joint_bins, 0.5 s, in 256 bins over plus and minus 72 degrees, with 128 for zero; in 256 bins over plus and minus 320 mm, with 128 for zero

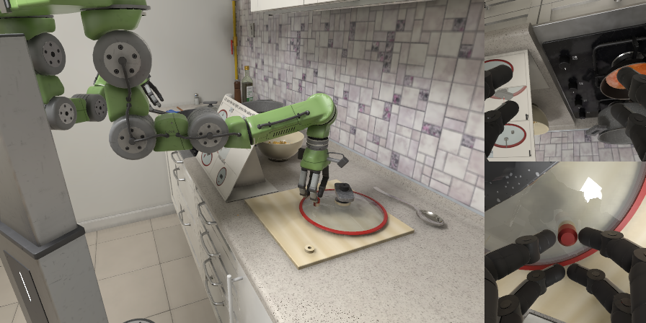R joints 41 -3 77 25 134 128 -86, 431 -504 964, -3 2 -100, -100 1 3, 19, tips 18 -15 145, 18 19 146, -18 9 145, -18 -8 146. L joints 24 1 69 61 139 161 -36, 554 278 1132, 32 -36 -88, 75 66 0, 90, tips 19 52 147, 18 -54 146, -18 -53 147, -18 53 146. Torso joints 789. Base. Camera -362 -806 1429, 75 53 -39, 56 -83 -3

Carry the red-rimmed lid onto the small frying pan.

131 137 138 122 116 152 139 130 128 120 129 128 135 128 128 138 128 128 118 128 128 128 128 128 128 128 128 182 128 128 128 128 128 128 128 128 128 128 128 128 128 128 128 128
